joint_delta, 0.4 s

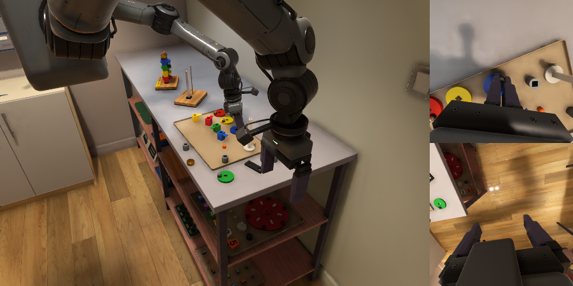R joints -14 124 -18 115 -46 17 120, 346 -524 259, 0 0 -100, 0 -100 0, 94. L joints 73 9 -108 63 -52 -11 -66, 566 30 37, 19 -12 -97, -50 -87 1, 10. Torso joints 727. Base. Camera 26 -896 686, 34 75 -57, 90 -43 -3

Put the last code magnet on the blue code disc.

L500425490369428582473490 B500500500
